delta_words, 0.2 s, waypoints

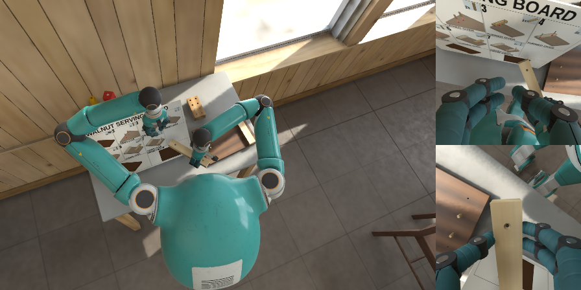R 33 1221 431, 0 100 0, -50 0 -87, 27, tips 0 -23 145, 12 22 147, -12 22 147. L -137 1041 481, 0 100 0, 84 0 54, 8, tips 0 13 145, 12 -12 147, -12 -12 147. Base. Camera 1359, 9 92 38, 100 -9 0

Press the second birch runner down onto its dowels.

R right 28 up 6 away 10 cw 9 close 15t500532484i500472488m500474489 L right 30 away 19 cw 9 open 1t500500500i500500500m500500500 B500500500
